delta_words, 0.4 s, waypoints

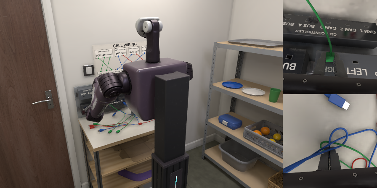R -89 751 1483, -10 99 -2, 25 0 -97, 2. L -342 582 1511, -31 76 57, -88 0 -48, 17. Base. Camera 792, -1 36 93, 100 2 0

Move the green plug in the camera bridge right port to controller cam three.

R right 1 up 1 near 1 tipaway 0 close 2 L right 10 up 1 near 18 tipaway 0 close 17 B500500500
